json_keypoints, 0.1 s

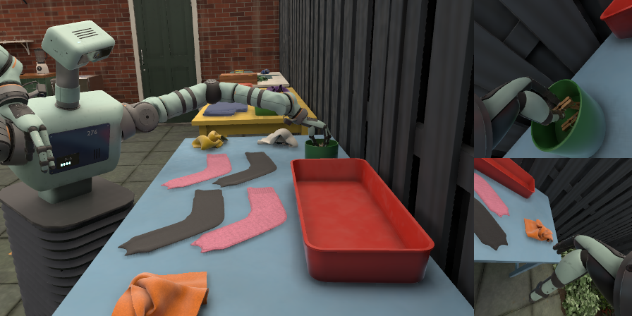R 461 -232 224, 0 0 -100, 100 -3 0, 81, tips 13 -10 103, 18 89 104, 3 90 105. L 560 699 62, 18 11 -98, -82 -53 -21, 11, tips 13 -26 105, 18 -48 106, 4 -50 105. Base. Camera 1222 -502 425, -64 71 -29, 75 66 -4
{"right": {"points": [461.0, -231.0, 344.2, 410.8, -230.0, 224.2, 511.3, -233.1, 224.2], "thumb": [12.6, -10.3, 103.3], "index": [17.8, 89.0, 104.3], "middle": [3.4, 89.6, 105.3]}, "left": {"points": [538.8, 684.8, 179.6, 547.4, 690.4, 59.1, 572.7, 706.6, 65.6], "thumb": [12.8, -25.8, 105.1], "index": [18.2, -48.4, 106.3], "middle": [3.5, -50.0, 105.3]}, "base": [0.0, 0.0, 0.000]}

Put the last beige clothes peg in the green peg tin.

{"right": {"points": [461.2, -231.1, 344.1, 410.9, -230.0, 224.1, 511.5, -233.1, 224.1]}, "left": {"points": [538.8, 684.8, 179.7, 545.9, 689.5, 58.8, 574.3, 707.6, 66.0], "thumb": [12.9, -24.7, 105.0], "index": [18.2, -50.4, 106.3], "middle": [3.5, -53.0, 105.3]}}
